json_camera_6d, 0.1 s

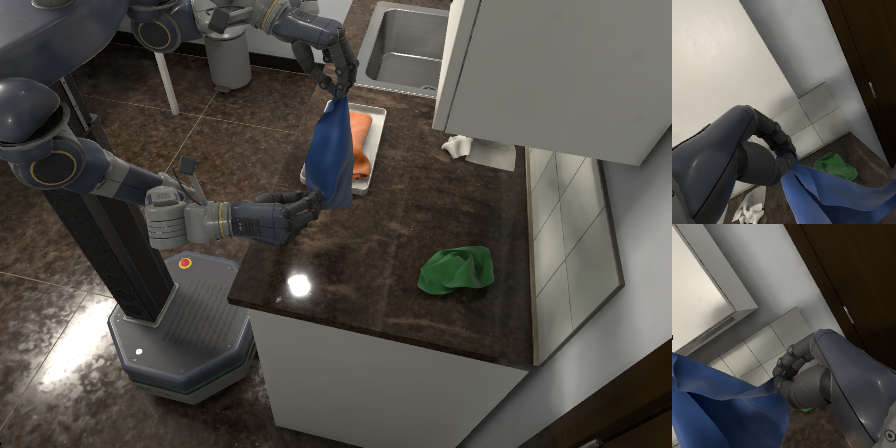R -42 -47 792, 73 -37 57, 68 37 -63, 0, tips 17 46 121, 23 57 125, 6 54 124, -10 43 56, -22 41 51. L 2 -219 757, 38 76 53, -86 9 49, 0, tips 16 -44 122, 23 -54 125, 7 -55 125, -10 -43 56, -22 -42 51. Base. Camera 1761, 3 -62 -79
{"right": {"position": [-0.042, -0.047, 0.792], "rotation": [-0.023, -0.849, -0.528, 0.680, 0.374, -0.631], "gripper": 0.000, "thumb": [0.017, 0.046, 0.121], "index": [0.023, 0.057, 0.125], "middle": [0.006, 0.054, 0.124], "ring": [-0.010, 0.043, 0.056], "little": [-0.022, 0.041, 0.051]}, "left": {"position": [0.002, -0.219, 0.757], "rotation": [-0.325, 0.648, -0.689, -0.864, 0.093, 0.495], "gripper": 0.000, "thumb": [0.016, -0.044, 0.122], "index": [0.023, -0.054, 0.125], "middle": [0.007, -0.055, 0.125], "ring": [-0.010, -0.043, 0.056], "little": [-0.022, -0.042, 0.051]}, "base": [0.000, 0.000, 0.000]}

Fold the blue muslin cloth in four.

{"right": {"position": [-0.052, -0.039, 0.781], "rotation": [0.014, -0.864, -0.502, 0.774, 0.328, -0.542], "gripper": 0.000, "thumb": [0.017, 0.054, 0.118], "index": [0.022, 0.050, 0.123], "middle": [0.006, 0.049, 0.121], "ring": [-0.010, 0.043, 0.056], "little": [-0.021, 0.041, 0.051]}, "left": {"position": [-0.005, -0.214, 0.768], "rotation": [-0.327, 0.627, -0.707, -0.878, 0.075, 0.473], "gripper": 0.000, "thumb": [0.017, -0.053, 0.118], "index": [0.022, -0.048, 0.122], "middle": [0.006, -0.049, 0.121], "ring": [-0.010, -0.043, 0.056], "little": [-0.022, -0.042, 0.051]}, "base": [0.000, 0.000, 0.000]}
